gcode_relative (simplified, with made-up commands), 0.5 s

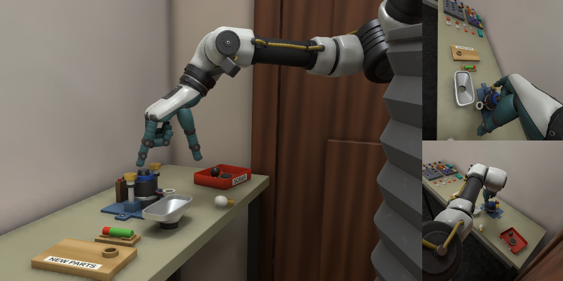R 422 -391 106, 0 0 -100, 92 40 0, 69, tips 15 -11 123, 15 102 125, 6 43 75, -10 40 66, -21 39 59. Base. Camera 349 397 284, -1 -98 -18, -100 1 0

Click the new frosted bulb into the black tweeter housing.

G91 G1 X-19.2 Y-3.3 Z-3.0 A-5.9 B-2.5 C-16.7 S38.8
M100 (thumb) 0.1 14.4 -0.1
M100 (index) 0.2 -18.0 -0.6
